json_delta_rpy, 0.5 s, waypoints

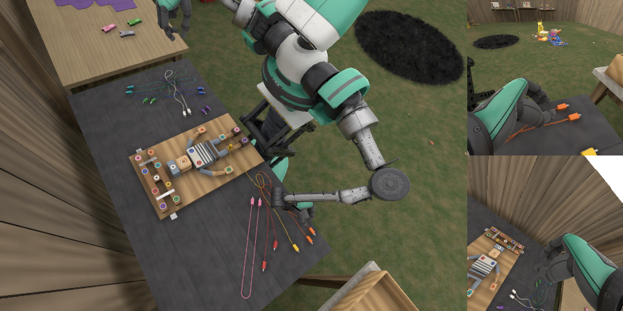R 437 -147 514, 0 0 -100, 100 0 0, 8, tips 22 31 125, 21 63 125, 5 45 116, -9 32 67, -20 34 61. L 225 470 34, -4 60 -80, 100 5 -1, 9, tips 22 -30 125, 21 -63 126, 5 -45 116, -9 -33 67, -20 -34 60. Base. Camera 671 409 928, -34 -33 -88, -83 55 12

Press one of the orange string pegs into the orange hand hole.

{"right": {"position": {"x": 0.0, "y": -0.1, "z": -0.1}, "thumb": {"thumb_x": -0.1, "thumb_y": -0.1, "thumb_z": 0.0}, "index": {"index_x": 0.0, "index_y": 0.1, "index_z": 0.0}, "middle": {"middle_x": 0.0, "middle_y": -0.1, "middle_z": -0.1}, "ring": {"ring_x": -0.3, "ring_y": -0.1, "ring_z": 0.2}, "little": {"little_x": 0.6, "little_y": -0.2, "little_z": 0.7}}, "left": {"position": {"x": -2.1, "y": 14.7, "z": -10.5}, "rotation": {"roll": 1.7, "pitch": -0.1, "yaw": -1.1}, "thumb": {"thumb_x": 0.0, "thumb_y": 0.1, "thumb_z": 0.0}, "index": {"index_x": -0.4, "index_y": 0.1, "index_z": 0.1}, "middle": {"middle_x": -0.2, "middle_y": 0.2, "middle_z": 0.1}, "ring": {"ring_x": 0.0, "ring_y": 0.0, "ring_z": 0.7}, "little": {"little_x": 0.6, "little_y": -0.1, "little_z": -0.1}}}
